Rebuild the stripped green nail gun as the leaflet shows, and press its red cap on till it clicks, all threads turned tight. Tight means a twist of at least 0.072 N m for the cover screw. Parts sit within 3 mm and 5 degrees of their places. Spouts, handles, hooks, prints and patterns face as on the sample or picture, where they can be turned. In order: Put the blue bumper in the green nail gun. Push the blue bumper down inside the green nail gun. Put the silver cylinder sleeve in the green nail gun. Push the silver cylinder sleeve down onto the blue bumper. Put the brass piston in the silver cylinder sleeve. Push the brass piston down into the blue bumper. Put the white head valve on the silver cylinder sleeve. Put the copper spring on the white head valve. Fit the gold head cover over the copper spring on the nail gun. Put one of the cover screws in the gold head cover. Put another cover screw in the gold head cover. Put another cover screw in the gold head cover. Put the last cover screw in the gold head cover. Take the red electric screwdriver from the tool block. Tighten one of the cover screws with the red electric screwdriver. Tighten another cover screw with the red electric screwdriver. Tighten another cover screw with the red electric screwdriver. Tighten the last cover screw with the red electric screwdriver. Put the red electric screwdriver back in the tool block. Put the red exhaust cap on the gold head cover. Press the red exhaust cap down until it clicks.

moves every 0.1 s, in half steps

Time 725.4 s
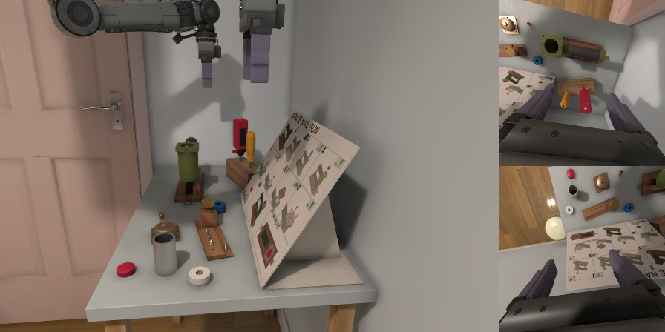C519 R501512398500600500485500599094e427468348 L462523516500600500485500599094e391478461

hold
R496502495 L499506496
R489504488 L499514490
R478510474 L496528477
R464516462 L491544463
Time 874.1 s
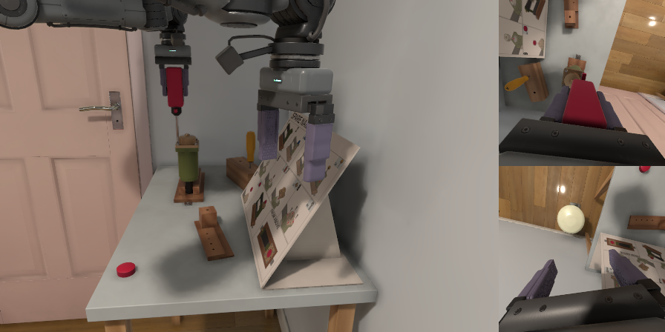C519 R514539356500600500447500585094e439474305 L445527479500600499401500483046e380478419

hold
hold
hold
hold
hold
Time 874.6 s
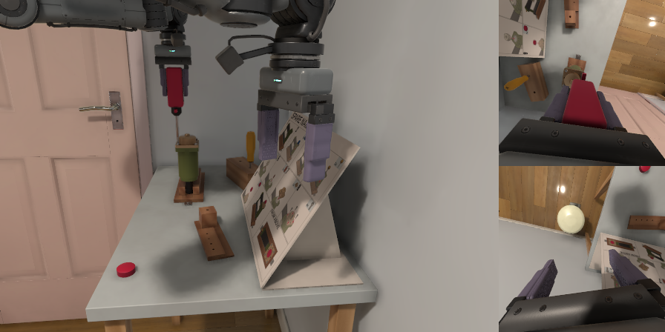C519 R514539356500600500447500585094e439474305 L445527479500600499402500483046e380478419

hold
hold
hold
hold
hold
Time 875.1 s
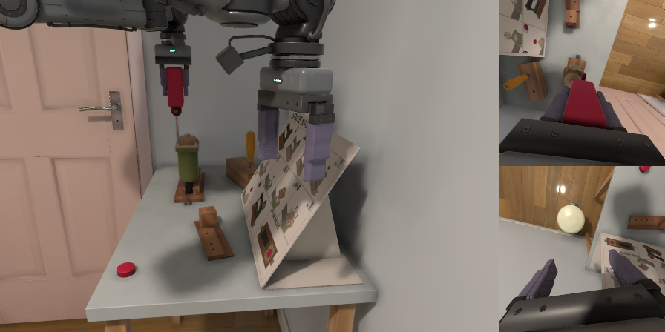C519 R514539356500600500447500585094e439474305 L445527479500600499402500481046e380478419

hold
hold
hold
L499504498500500500500
L499498498500494500500
L500492500
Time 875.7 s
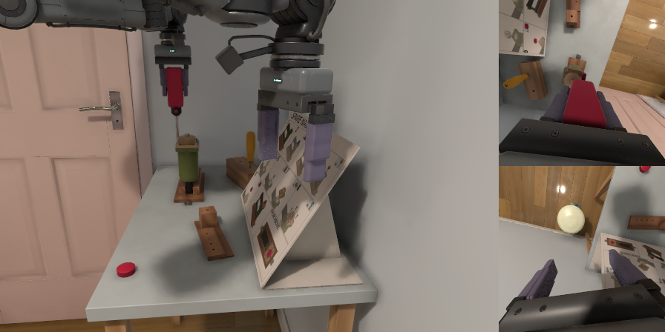C519 R514539355500600500447500585094e439474305 L445527479500600499402500479046e380478419

L500484500
L501476502
L501474508
L497472528
L493474549499500498500
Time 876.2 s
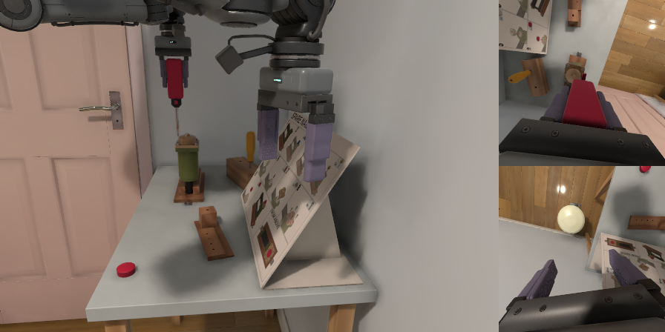C519 R514539355500600500447500585094e439474305 L444521483500600498402500479046e380478422

L492490553
L493510549498500501500
L495518531
L498518513
L499516503
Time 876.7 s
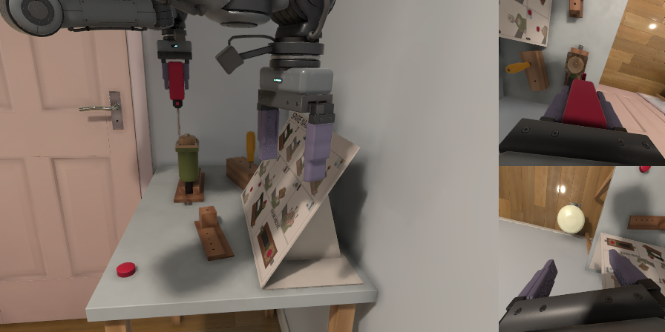C519 R514539355500600500447500585094e439474305 L443524492501600497402500479046e388480424

L500512500
L500508500
L500508500
L500508500
L499510498
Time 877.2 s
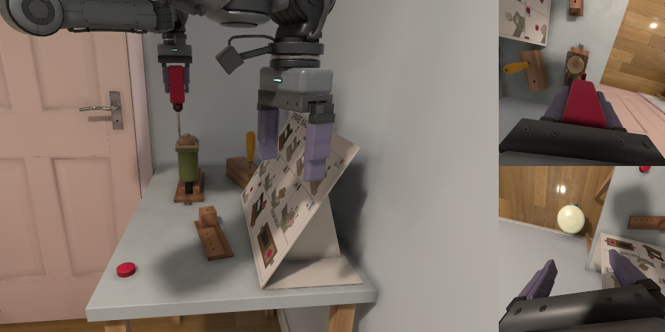C519 R514539356500600500447500585094e439474305 L443526492501600498402500479046e388480423

hold
hold
L499510496
hold
L499512496
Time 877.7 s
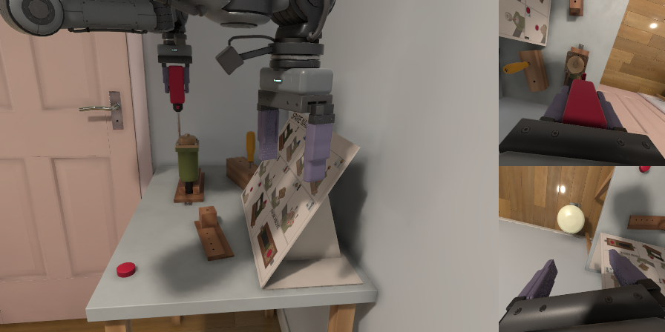C519 R514539356500600500447500585094e439474305 L443526492501600498402500479046e388480423

hold
hold
hold
hold
L499512498
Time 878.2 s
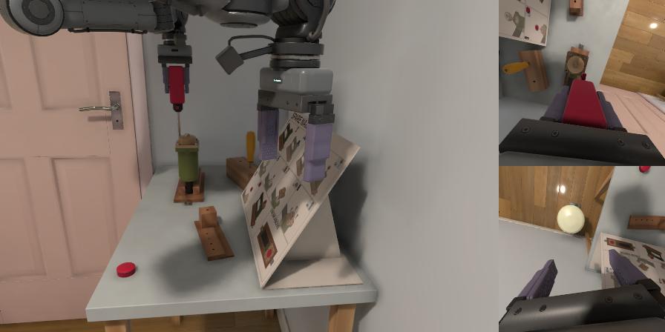C519 R514539356500600500447500585094e439474305 L443526492501600498402500479046e388480423

hold
hold
L499512496
hold
hold
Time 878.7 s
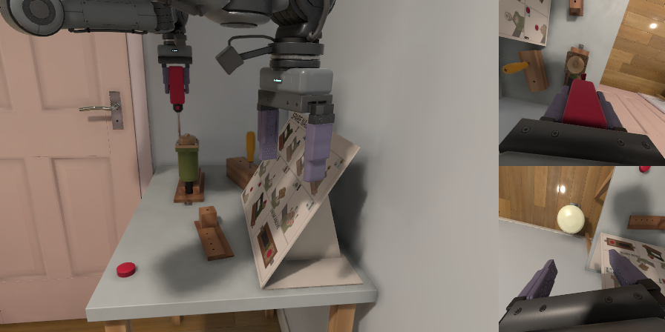C519 R514539356500600500447500585094e439474305 L443527492501600497402500479046e389480423

hold
hold
L499512496
hold
hold
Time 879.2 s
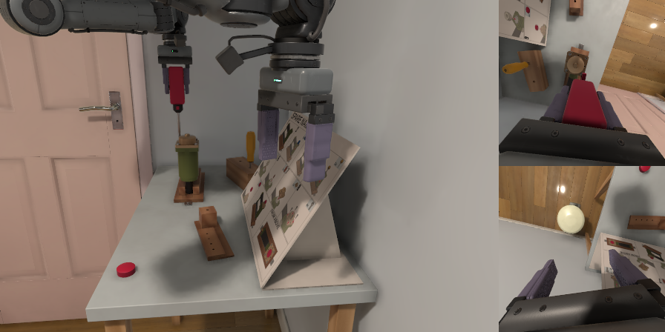C519 R514539356500600500447500585094e439474305 L443527492501600498402500479046e389480423

hold
hold
hold
hold
hold
